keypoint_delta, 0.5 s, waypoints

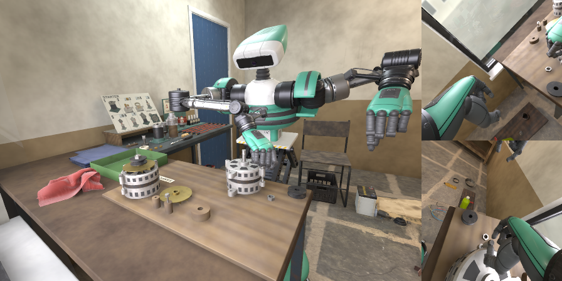R 163 272 627, -1 100 2, 53 2 -85, 8, tips 18 30 106, 18 63 108, 7 43 74, -9 41 66, -21 39 60. L 397 151 477, 1 100 0, 73 0 69, 19, tips 15 -23 124, 15 -71 125, 6 -44 74, -10 -40 66, -21 -39 60. Base. Camera 371, -1 25 97, 100 5 0

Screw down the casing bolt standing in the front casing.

R501499499482501474517501517t500500500i500500500m500500500r500500500l500500500 L500499500503501503497501497t500500500i500500500m500500500r500500499l500500500 B500500500
